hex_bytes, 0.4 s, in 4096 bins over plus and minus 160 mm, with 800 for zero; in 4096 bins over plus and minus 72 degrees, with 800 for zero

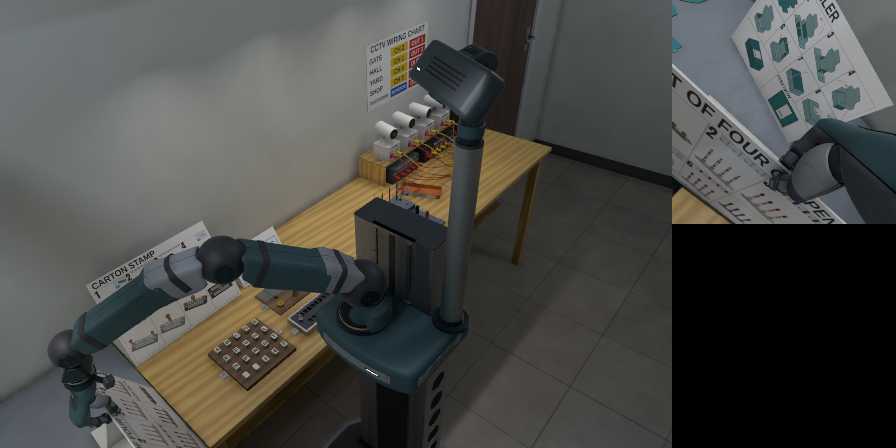R -578 992 658, 33 85 40, -61 52 -59, 0, tips 15 41 124, 19 53 125, 4 54 125. Base. Camera 1243, -4 59 81, 100 6 0

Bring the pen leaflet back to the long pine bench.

7EF61F5A980180480DFFF800800800800800800800800800800800800
